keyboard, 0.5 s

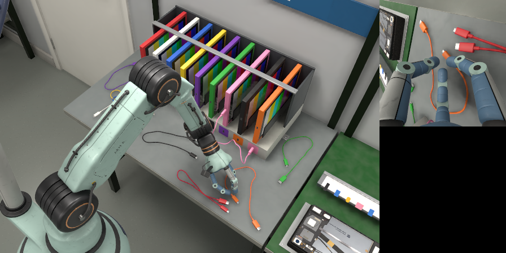R 138 1165 637, 46 68 -58, -41 74 54, 14, tips 0 -15 147, 13 8 147, -13 7 147. Base. Camera 1205, -1 79 62, 100 1 0

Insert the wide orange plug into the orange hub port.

> d3 r11 s8 i1 j1
